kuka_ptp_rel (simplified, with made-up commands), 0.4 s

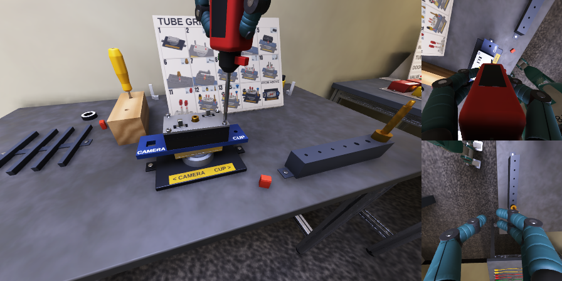R joints 78 96 -47 123 112 -100 36, 331 -330 275, -1 -1 -100, 97 24 -1, 17, tips 0 -18 146, 12 16 146, -12 16 146. L joints 123 35 -95 92 -62 76 -68, 414 -25 240, 1 0 -100, -81 -59 -1, 35, tips 0 26 144, 12 -26 146, -12 -26 146. Torso joints 484. Base. Head 0 38. Camera 195 0 233, 79 0 -61, 0 -100 0

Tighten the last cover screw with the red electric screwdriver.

R: PTP_REL {A1 -0.06, A2 -0.02, A3 -0.05, A4 0.02, A5 -0.03, A6 0.04, A7 0.00}
R: GRIP(16.8)
L: PTP_REL {A1 0.71, A2 0.27, A3 0.15, A4 -0.53, A5 0.95, A6 0.66, A7 3.03}
L: GRIP(20.6)
